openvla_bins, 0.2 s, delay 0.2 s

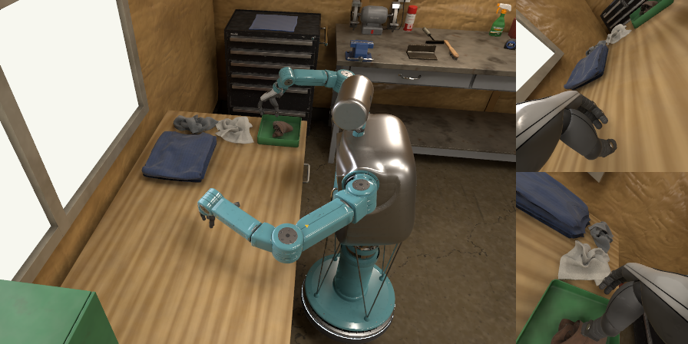R 56 -292 1956, 11 81 58, -87 -20 44, 65, tips 15 7 125, 21 87 125, 5 87 126. L -182 181 1463, 0 77 64, 44 57 -69, 31, tips 15 -24 124, 21 -70 125, 4 -70 125. Base. Camera 1979, 1 -77 -64

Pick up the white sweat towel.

116 134 126 129 132 134 129 128 134 128 128 124 128 128 125 128 128 128 128 128 128 128 83 128 128 128 128 128 128 128 128 128 128 128 128
